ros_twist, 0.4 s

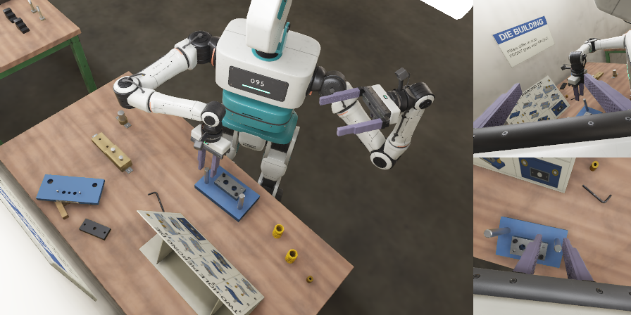R 393 -81 159, 19 0 -98, -28 -96 -5, 42. L 282 251 491, 51 -85 -15, -85 -47 -22, 128. Base. Camera 1012 154 1283, -53 -12 -84, -32 94 7

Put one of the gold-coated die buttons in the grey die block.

right_twist: {linear: {x: 0.187, y: -0.149, z: -0.023}, angular: {x: -0.06, y: -0.33, z: 0.27}}
right_gripper: {position: 0.042}
left_twist: {linear: {x: 0.000, y: 0.000, z: 0.000}, angular: {x: 0.00, y: 0.00, z: 0.00}}
left_gripper: {position: 0.128}
cmd_vel: {linear: {x: 0.000, y: 0.000}, angular: {z: 0.000}}
